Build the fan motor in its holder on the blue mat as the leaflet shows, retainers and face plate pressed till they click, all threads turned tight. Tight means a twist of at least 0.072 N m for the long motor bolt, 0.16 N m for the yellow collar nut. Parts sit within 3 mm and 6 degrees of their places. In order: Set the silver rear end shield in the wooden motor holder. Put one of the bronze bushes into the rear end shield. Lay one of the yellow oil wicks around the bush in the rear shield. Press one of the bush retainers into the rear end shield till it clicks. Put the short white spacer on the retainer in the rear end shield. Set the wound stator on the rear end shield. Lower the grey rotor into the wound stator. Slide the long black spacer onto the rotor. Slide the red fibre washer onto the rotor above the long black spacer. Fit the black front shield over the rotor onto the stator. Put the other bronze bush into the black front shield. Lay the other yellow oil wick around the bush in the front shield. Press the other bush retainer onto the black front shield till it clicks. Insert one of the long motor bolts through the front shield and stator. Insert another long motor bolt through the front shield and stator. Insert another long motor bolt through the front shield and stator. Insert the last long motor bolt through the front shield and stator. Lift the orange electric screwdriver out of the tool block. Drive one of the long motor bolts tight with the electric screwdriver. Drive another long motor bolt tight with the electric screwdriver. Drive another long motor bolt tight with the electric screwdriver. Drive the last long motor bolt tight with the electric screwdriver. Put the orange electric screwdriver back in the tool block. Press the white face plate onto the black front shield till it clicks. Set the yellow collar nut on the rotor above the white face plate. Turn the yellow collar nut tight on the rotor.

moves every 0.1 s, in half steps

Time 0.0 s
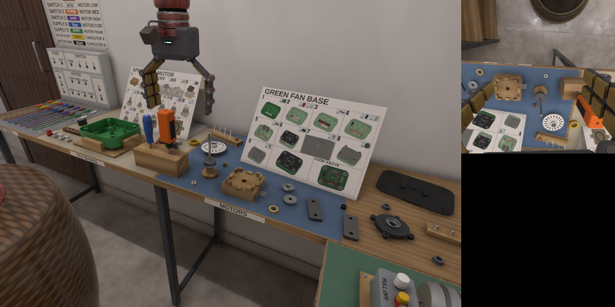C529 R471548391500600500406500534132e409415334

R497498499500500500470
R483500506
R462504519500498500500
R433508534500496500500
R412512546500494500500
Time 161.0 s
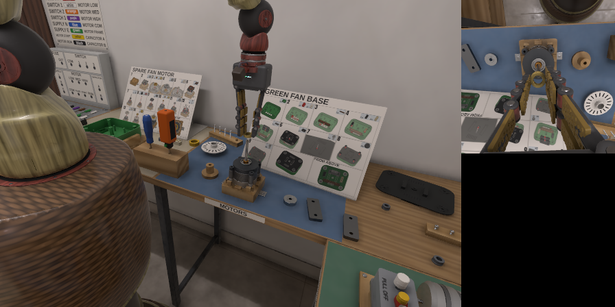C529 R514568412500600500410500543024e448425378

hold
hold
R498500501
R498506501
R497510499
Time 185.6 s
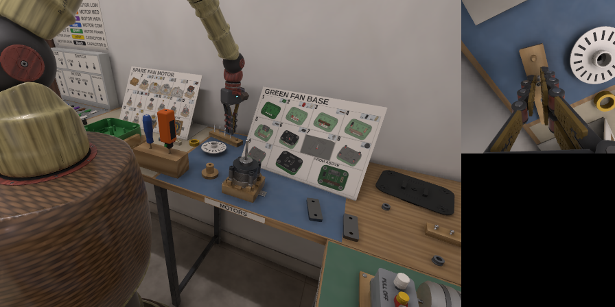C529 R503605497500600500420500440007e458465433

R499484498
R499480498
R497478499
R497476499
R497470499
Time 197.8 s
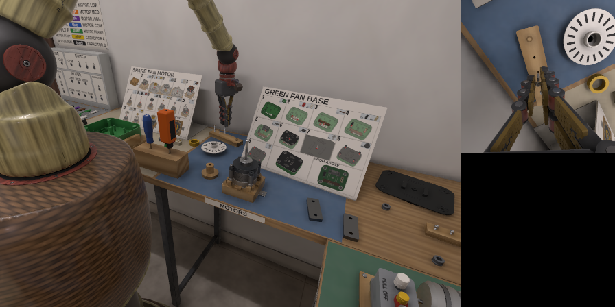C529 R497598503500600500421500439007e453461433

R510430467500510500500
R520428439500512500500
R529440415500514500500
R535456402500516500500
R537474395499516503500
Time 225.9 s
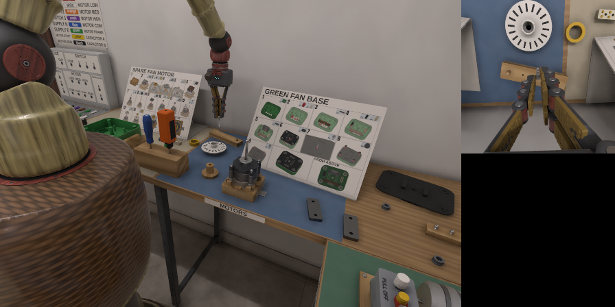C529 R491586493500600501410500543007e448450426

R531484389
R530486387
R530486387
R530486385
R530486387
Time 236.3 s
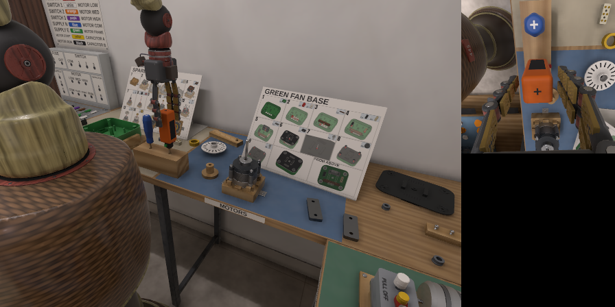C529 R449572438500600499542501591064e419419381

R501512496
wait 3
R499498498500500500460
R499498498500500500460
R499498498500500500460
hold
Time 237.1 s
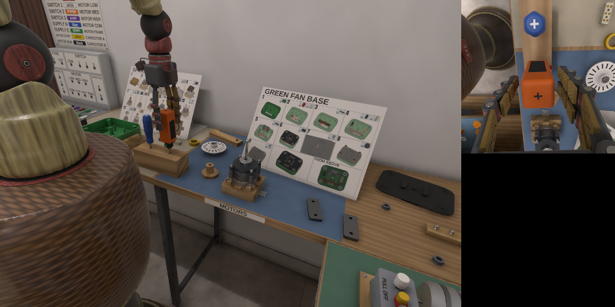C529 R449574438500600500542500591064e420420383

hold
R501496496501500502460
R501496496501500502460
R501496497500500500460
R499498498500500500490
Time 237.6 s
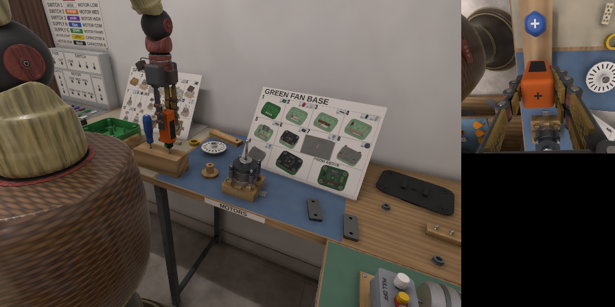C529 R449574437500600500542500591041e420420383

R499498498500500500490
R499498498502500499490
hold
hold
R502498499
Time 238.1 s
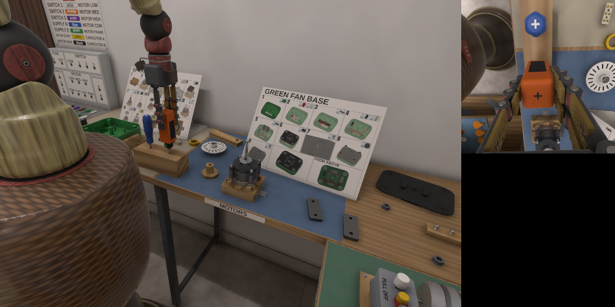C529 R449574437500600500542500591041e420420383

hold
hold
hold
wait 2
R499472498
R499446498
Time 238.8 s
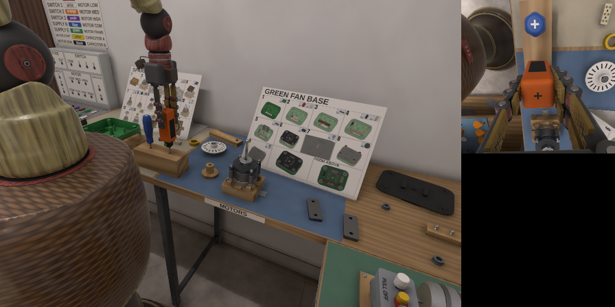C529 R449571438500600500542500591041e419419382

R501412497
R505394496500500500500
R524390496
R549404495
R580428493
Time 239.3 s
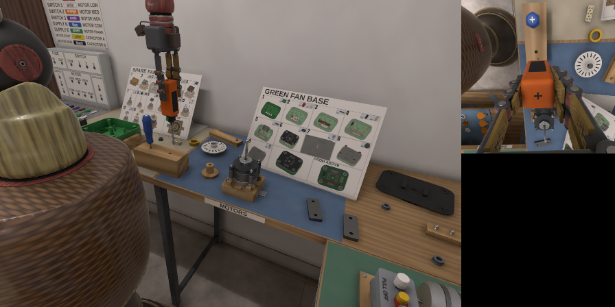C529 R455548437500600501542499591041e412413367

R603450492
R612468489
R615472485
R613474478
R611474472
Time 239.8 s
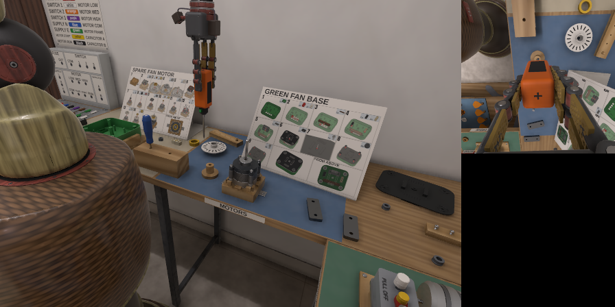C529 R480541434499600500542500591041e420413371

R609474466
R608474463
R606474457
R605476453
R603480449
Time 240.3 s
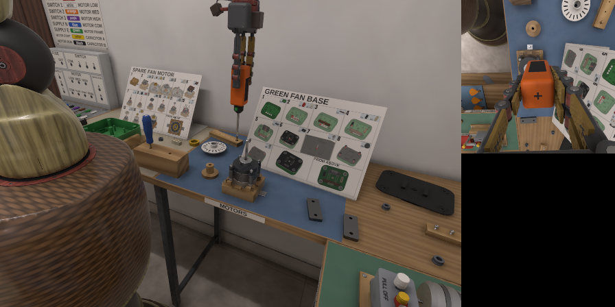C529 R510535424499600500542500591041e431415374

R597490449
R581508457
R561526467
R532536481
R510534492
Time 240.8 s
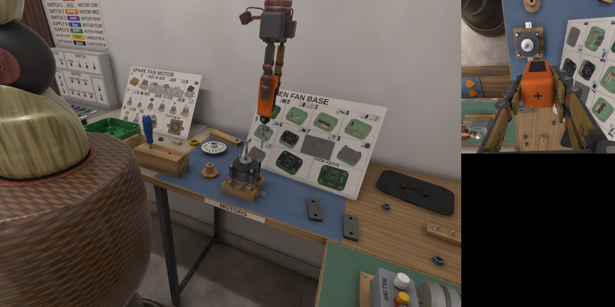C529 R526540416499600500542500591041e444419375

R497520497
hold
hold
hold
hold
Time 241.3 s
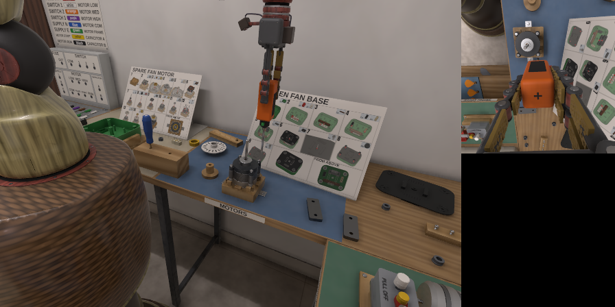C529 R526543415500600500542500591041e445420376

hold
hold
R494494500
hold
hold
hold
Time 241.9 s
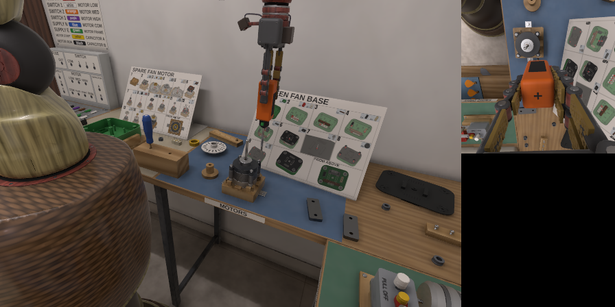C529 R526543416500600500542500591041e444419376

R494504500
R492514501
R492520501
R496518499
R496514499
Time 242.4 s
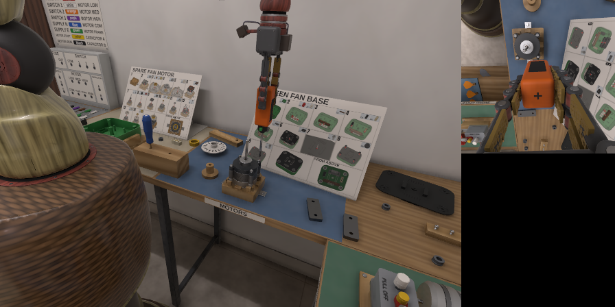C529 R525547416500600500542500591041e446421377

R497512499
R497508499
R495504497
hold
R497496499
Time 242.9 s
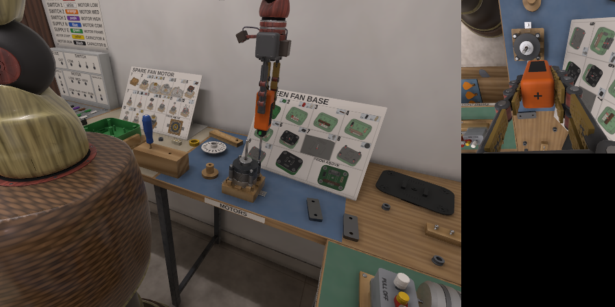C529 R525550416500600500542500591041e447421377

hold
hold
R497498499
R497504499
R497506499
R497508499
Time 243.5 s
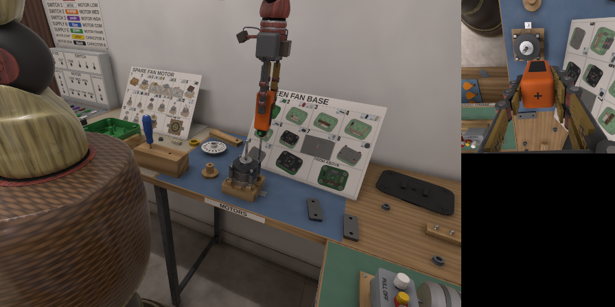C529 R525551416500600500542500591041e448422378

R497510499
hold
hold
hold
hold
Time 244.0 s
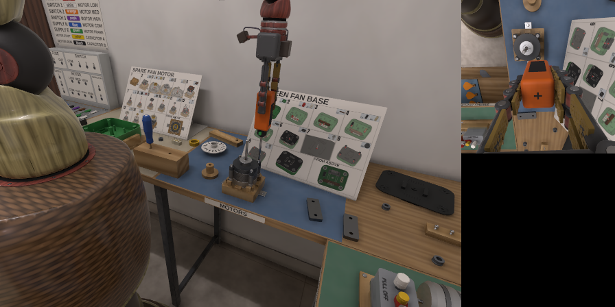C529 R525551416499600500542501591041e448422378

hold
R495510497
hold
hold
hold
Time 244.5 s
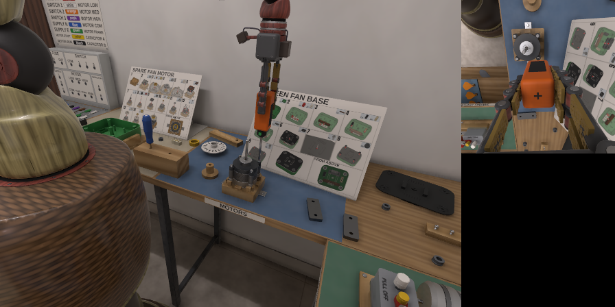C529 R525551416499600500542501591041e448422378

R497510499
hold
hold
hold
hold
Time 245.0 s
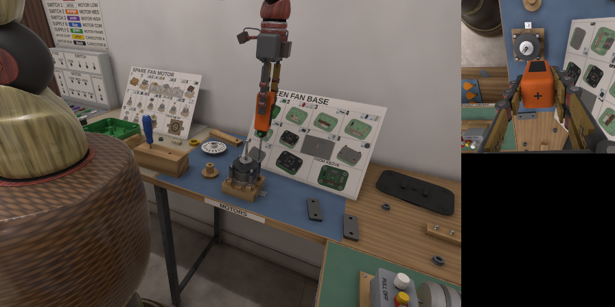C529 R525551416499600499542501591041e448422378

R495510497
hold
hold
R497510497
hold
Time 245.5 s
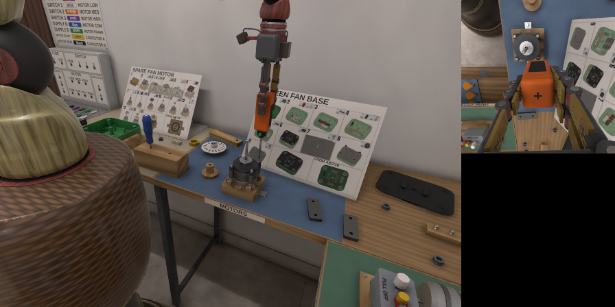C529 R525551416499600500542501591041e448422378

hold
hold
R497510499
hold
hold
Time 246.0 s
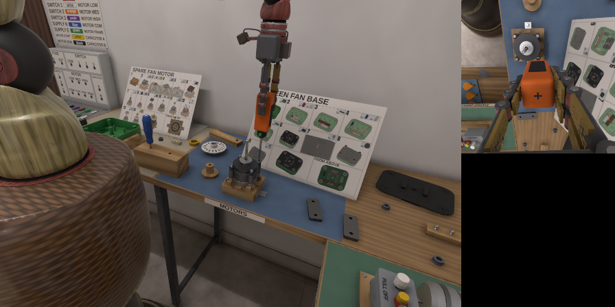C529 R525552416499600500542501591041e449422378

R495510497
hold
hold
hold
R497510499
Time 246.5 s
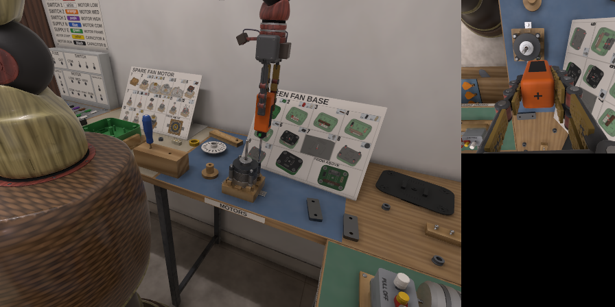C529 R525552416500600500541500591041e448422378

hold
hold
hold
hold
hold
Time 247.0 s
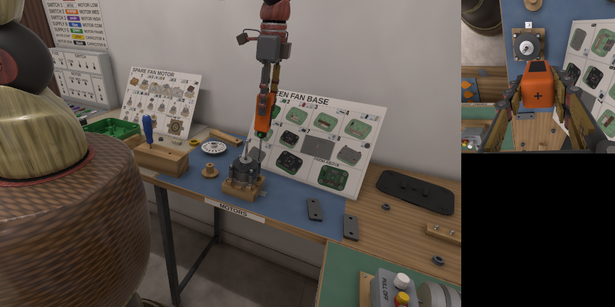C529 R525552416499600500540500592041e449422378

hold
hold
hold
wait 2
R497508497502496499500
R497506497502490499500
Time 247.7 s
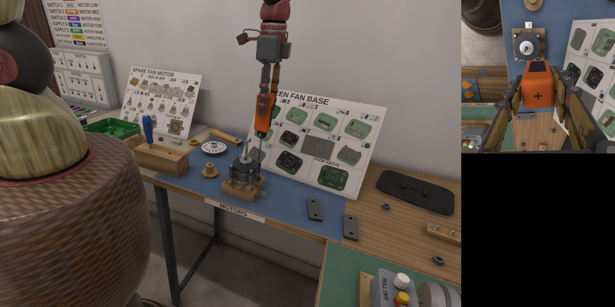C529 R525552416499600500539501592041e449422378

R495490497
R494470494
R486444475501502497500
R476432451499506498500
R467450433500508500500
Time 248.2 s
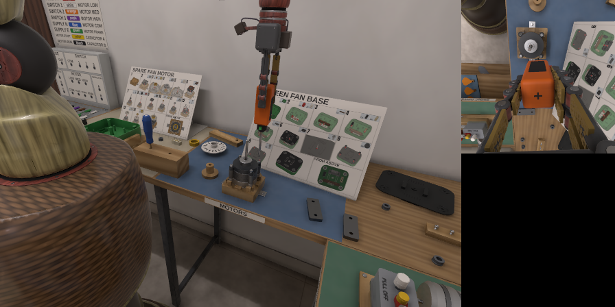C529 R523544412500600500538500592041e442418373

R470474434500506500500
R479502450498506501500
R489516472
R494516489
hold
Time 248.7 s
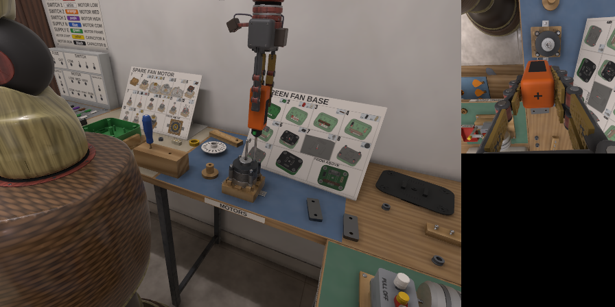C529 R519544401500600500542500591041e437417369

hold
hold
hold
hold
R494502500
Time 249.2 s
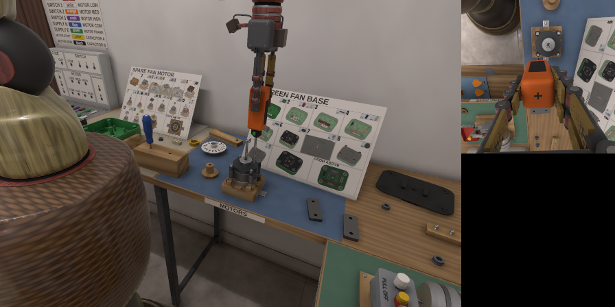C529 R519544401500600500542500591041e437416369

R490508501503500501500
R489514499
R495516497
R497516497
R497512499
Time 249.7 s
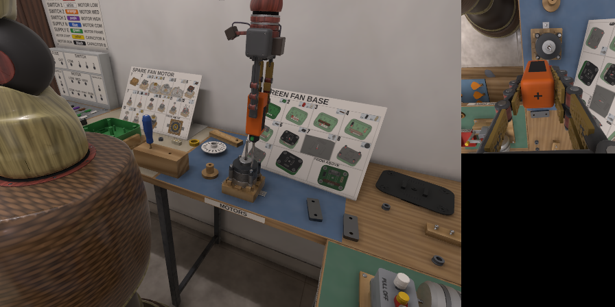C529 R518549401500600501542500591041e439417370

R497508499
R497504499
R497500499
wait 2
R497500499
R497504499
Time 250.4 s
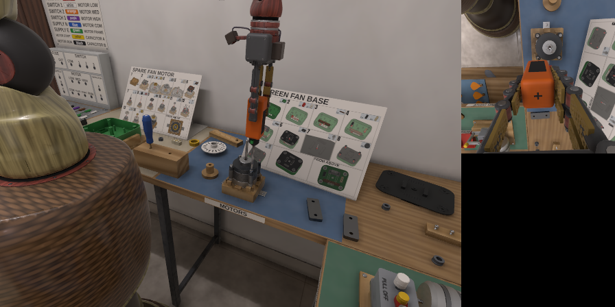C529 R518551401499600500542500591041e440418370

R497508499
hold
R496510499
hold
hold
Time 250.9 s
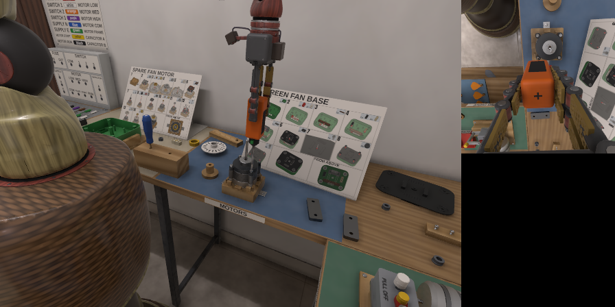C529 R518551401499600500542500591041e441418371

hold
hold
hold
hold
hold
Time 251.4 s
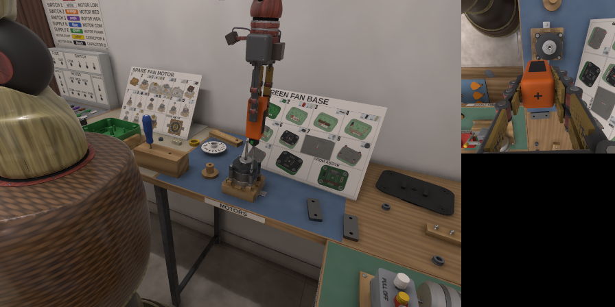C529 R518551401499600500542500591041e441418371

R496510499
hold
hold
R497510497
hold
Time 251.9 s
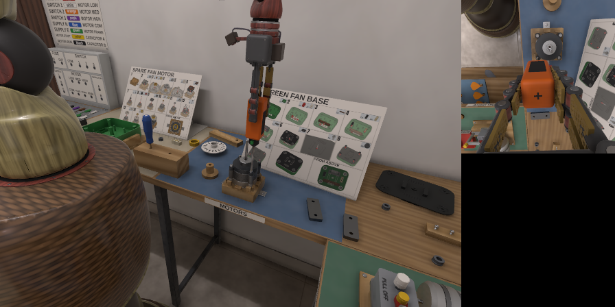C529 R518551401499600500542500591041e441418371

hold
hold
R496510499
hold
hold
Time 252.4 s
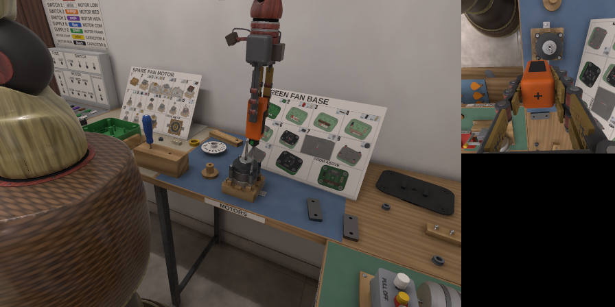C529 R518551401499600500542500591041e441419371

hold
hold
hold
hold
hold
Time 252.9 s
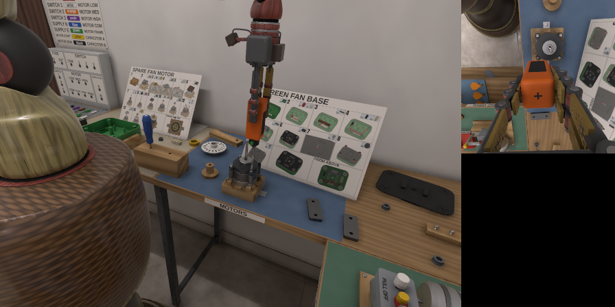C529 R518552401499600500542500591041e441419371

hold
hold
hold
R495508497
hold
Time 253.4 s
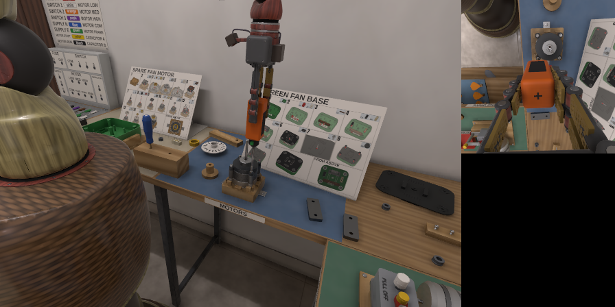C529 R518552401499600500542500591041e441419371

hold
R497510499
hold
hold
R495508497
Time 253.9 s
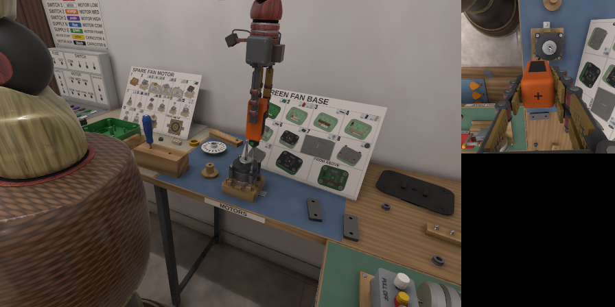C529 R518552401499600501540500591041e441419371

hold
hold
hold
R496510499
hold
hold
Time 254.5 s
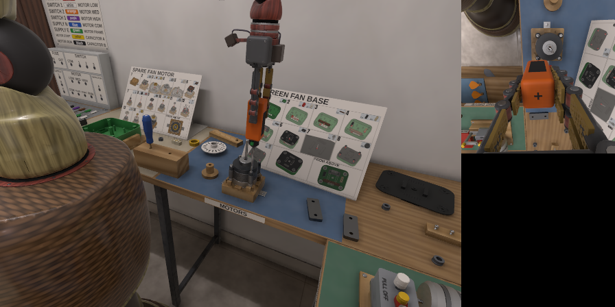C529 R518552401499600500540500592041e441419371

hold
R497508497500498500500
R497504497500490500500
R495490497
R491472499
R479448507499502498500
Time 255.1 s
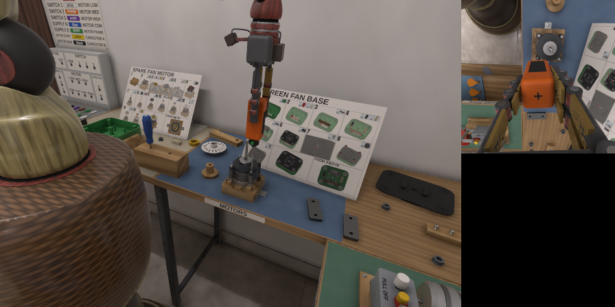C529 R518551401499600500536500593041e440418370

R461438515499506498500
R446458522500508500500
R443484525500508500500
R451502524501506502500
R464504518
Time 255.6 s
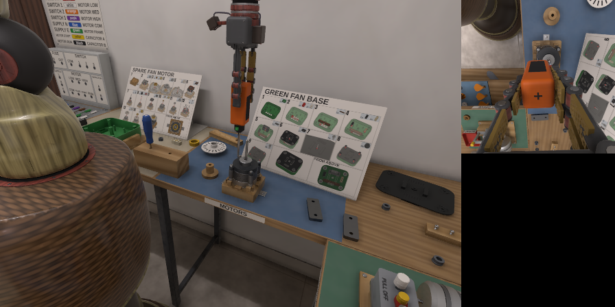C529 R507543406501600499541500591041e429414368

R480502509
hold
hold
hold
R494500500
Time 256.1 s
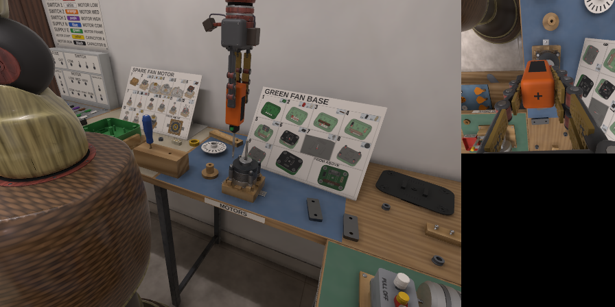C529 R504544408500600500542500591041e428414368

R488506502499502498500
R490514501
R493518498
R497516497
R497512499502500499500
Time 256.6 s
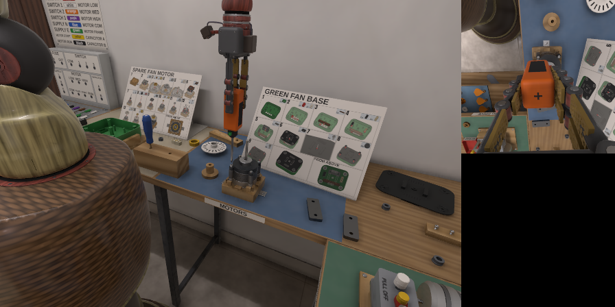C529 R503549408500600500542500591041e429415369

R497506499
R497504499
R497500499
hold
hold
hold
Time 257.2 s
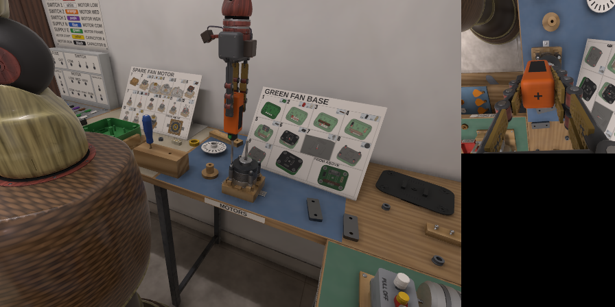C529 R503550408500600500542500591041e430416370

R497502499
R497506499
R497508499
hold
R497510499
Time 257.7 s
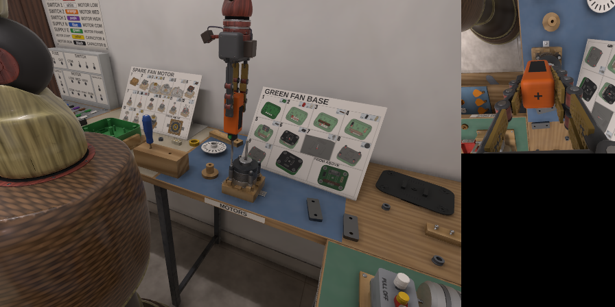C529 R503551408500600500542500591041e431416370

hold
hold
R497510497
hold
hold
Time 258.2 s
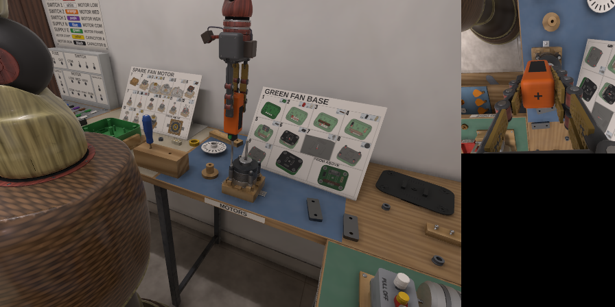C529 R503551408500600500542500591041e431416370

hold
hold
R497510497
hold
R497510497
